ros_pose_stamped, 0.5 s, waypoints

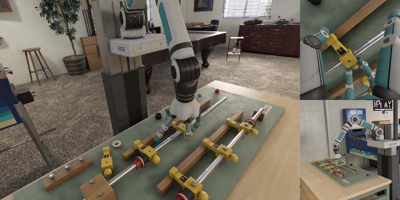R 571 -183 54, -7 14 -99, 100 -1 -8, 75, tips 0 -88 145, 113 -37 129, 15 18 150, -17 18 149, -112 -36 130. Base. Camera 865 -600 452, -67 58 -47, 67 74 -6
pose: {position: {x: 0.5706, y: -0.1826, z: 0.0535}, orientation: {x: -0.709, y: -0.700, z: -0.023, w: 0.076}}
gripper: {position: 0.0748}
thumb: {thumb_x: 0.0000, thumb_y: -0.0876, thumb_z: 0.1448}
index: {index_x: 0.1128, index_y: -0.0368, index_z: 0.1292}
middle: {middle_x: 0.0151, middle_y: 0.0185, middle_z: 0.1497}
ring: {ring_x: -0.0168, ring_y: 0.0181, ring_z: 0.1490}
little: {little_x: -0.1120, little_y: -0.0362, little_z: 0.1298}
base: {forward: 0.0000, left: 0.0000, turn_left: 0.000}

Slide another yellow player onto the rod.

pose: {position: {x: 0.5700, y: -0.1864, z: 0.0534}, orientation: {x: -0.709, y: -0.702, z: -0.033, w: 0.062}}
gripper: {position: 0.0597}
thumb: {thumb_x: 0.0000, thumb_y: -0.0854, thumb_z: 0.1459}
index: {index_x: 0.1128, index_y: -0.0368, index_z: 0.1291}
middle: {middle_x: 0.0083, middle_y: 0.0157, middle_z: 0.1472}
ring: {ring_x: -0.0098, ring_y: 0.0140, ring_z: 0.1467}
little: {little_x: -0.1123, little_y: -0.0362, little_z: 0.1295}
base: {forward: 0.0000, left: 0.0001, turn_left: 0.000}
